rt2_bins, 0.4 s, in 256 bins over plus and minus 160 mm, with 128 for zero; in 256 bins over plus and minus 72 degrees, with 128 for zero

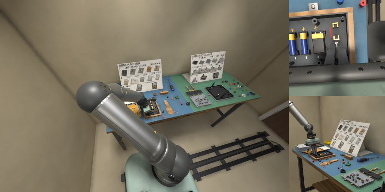R 423 -25 37, 0 -40 -91, -100 0 0, 5. Base. Head -14 48. Camera 9 131 727, 64 -16 -75, -24 -97 0

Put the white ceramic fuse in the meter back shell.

0 128 128 128 128 128 128 221 128 128 128 128 128
